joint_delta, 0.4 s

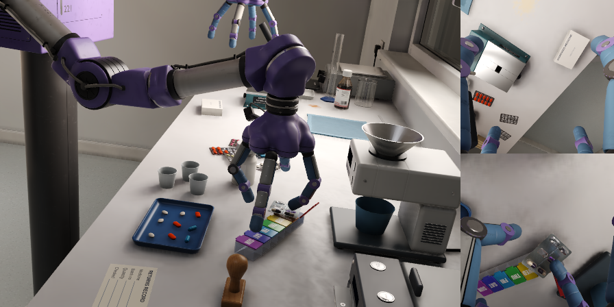R joints 51 5 59 56 -138 47, 741 -314 41, 3 0 -100, 100 4 3, 67, tips 0 -45 178, 144 0 160, 1 41 175, -144 0 159. L joints -7 131 121 -77 75 -86, 444 406 231, 0 0 -100, 0 -100 0, 195, tips 0 110 179, 110 0 179, 0 -110 179, -110 0 179. Camera 901 -1203 478, -26 90 -36, 95 31 9

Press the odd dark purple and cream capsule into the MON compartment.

R505500475496504495513t500500500i503500497m498513507r498500498 L497505499505496499500
